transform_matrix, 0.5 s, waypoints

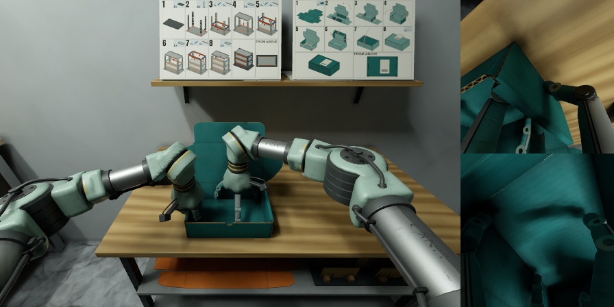R 596 -23 26, -1 0 -100, -50 87 1, 142, tips 0 -80 147, 69 40 147, -69 40 147. L 555 116 31, 22 -4 -98, 1 100 -4, 3, tips 0 17 144, 5 -3 141, -5 -2 142. Base. Head 0 31. Camera 118 1 519, 85 0 -52, 0 -100 0
right matrix: -0.866 -0.499 -0.008 0.596 -0.499 0.866 0.002 -0.023 0.005 0.006 -1.000 0.026; gripper: 0.142; thumb: 0.000 -0.080 0.147; index: 0.069 0.040 0.147; middle: -0.069 0.040 0.147
left matrix: -0.976 0.013 0.218 0.555 0.004 0.999 -0.039 0.116 -0.218 -0.037 -0.975 0.031; gripper: 0.003; thumb: 0.000 0.017 0.144; index: 0.005 -0.003 0.141; middle: -0.005 -0.002 0.142
base: 0.000 0.000 0.000
head: -0.002 0.540

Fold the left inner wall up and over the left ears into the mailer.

right matrix: -0.867 -0.498 0.000 0.608 -0.498 0.867 0.003 -0.023 -0.001 0.003 -1.000 0.027
left matrix: -0.974 0.014 0.226 0.568 0.005 0.999 -0.039 0.116 -0.227 -0.037 -0.973 0.032; gripper: 0.013; thumb: 0.000 -0.004 0.132; index: -0.016 0.009 0.125; middle: 0.018 0.010 0.123
head: 0.001 0.543
